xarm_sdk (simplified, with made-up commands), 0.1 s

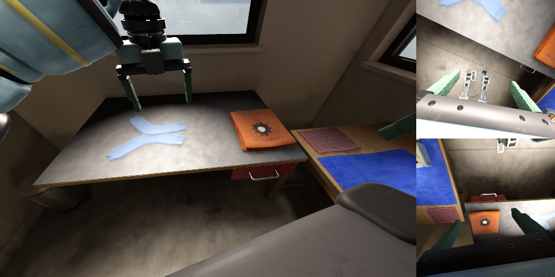R 248 -429 1192, 29 0 -96, 0 100 0, 110. L 498 -17 1177, 0 0 -100, 0 -100 0, 110. Base. Head -18 44. Camera 177 -25 1346, 68 -22 -70, -31 -95 0
right.set_servo_cartesian([248.1, -429.1, 1192.4, 180.0, 16.6, -180.0])
right.set_gripper_position(850)
left.set_servo_cartesian([498.2, -17.3, 1176.9, 180.0, 0.0, 0.0])
left.set_gripper_position(850)
base.move(0.0, 0.0, 0.0)
head.move(-18.0, 44.2)

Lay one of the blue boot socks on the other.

right.set_servo_cartesian([248.5, -429.2, 1192.5, 180.0, 16.6, -180.0])
left.set_servo_cartesian([498.6, -17.4, 1177.2, 179.9, 0.0, 0.0])
base.move(59.8, 5.5, -1.9)
